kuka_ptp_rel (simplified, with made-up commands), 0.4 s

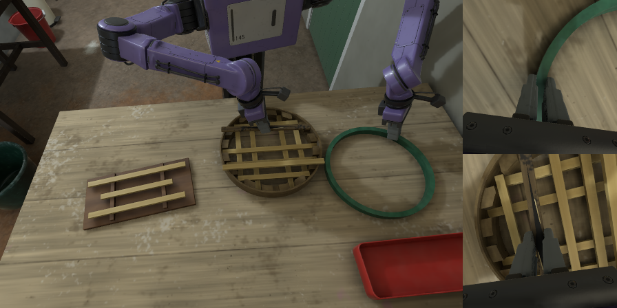R joints 115 42 70 107 91 76 -38, 489 -78 73, 8 31 -95, 97 -24 0, 15. L joints 129 40 37 94 77 73 64, 594 311 24, 26 23 -94, 64 -77 0, 13. Torso joints 563. Camera 941 -254 702, -52 7 -85, 24 97 -6

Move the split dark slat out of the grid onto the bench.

R: PTP_REL {A1 7.78, A2 13.59, A3 -5.75, A4 11.53, A5 -11.28, A6 2.94, A7 29.76}
R: GRIP(0.0)
L: PTP_REL {A1 -0.03, A2 0.06, A3 -0.01, A4 -0.02, A5 0.01, A6 -0.05, A7 -0.04}
L: GRIP(0.4)
